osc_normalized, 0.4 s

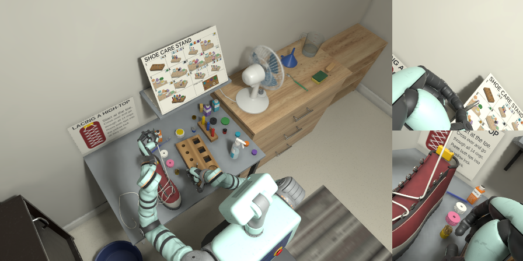R 450 -21 144, 11 26 -96, 99 -6 10, 6, tips 14 26 91, 15 53 91, 5 36 62. L 573 71 515, 36 -93 9, -93 -35 12, 0, tips 15 -31 90, 16 -44 92, 5 -37 54. Base. Camera -18 365 1505, 42 -36 -83, -62 -78 3

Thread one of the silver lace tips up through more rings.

[0.000, 0.000, 0.000, 0.000, 0.000, 0.000, 0.86, 0.000, 0.000, 0.000, 0.000, 0.000, 0.000, 0.000, 0.000, 0.000, -0.012, 0.090, 0.164, -0.055, -0.017, 0.035, 1.00, 0.000, 0.000, 0.000, 0.000, 0.000, 0.000, 0.000, 0.000, 0.000, 0.000, 0.000, 0.000]
